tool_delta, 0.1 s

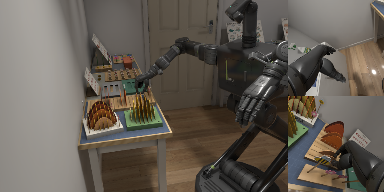R -54 563 1356, -21 98 -1, -98 -21 -6, 4, tips 15 33 124, 16 60 126, 6 44 74, -10 41 66, -21 39 59. L 341 399 711, 0 100 0, 87 0 49, 96, tips 15 12 123, 21 -106 124, 4 -106 125, -13 -107 122, -28 -104 102. Base. Camera 629, -2 40 92, 100 5 0

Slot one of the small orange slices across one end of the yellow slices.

R500499502500500500499t500500500i500500500m500500500r500500500l500500500 L500500500 B500500500
